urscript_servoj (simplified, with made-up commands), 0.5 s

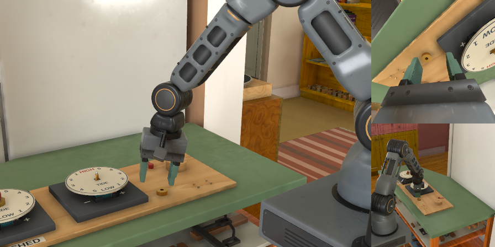R joints -36 32 112 8 28 58, 423 276 63, 10 14 -98, 48 86 17, 54. Torso joints 504. Base. Camera -388 815 523, 75 -57 -33, -60 -80 2
servoj([-0.6245, 0.5510, 1.9497, 0.1315, 0.4810, 1.0199])
rq_move(108)
set_torso([0.504])
set_base([0.000, 0.000, 0.0000])

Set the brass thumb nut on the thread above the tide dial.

servoj([-0.6193, 0.6109, 1.8494, -0.0011, 0.6757, 1.0070])
set_base([0.000, 0.000, -0.0001])
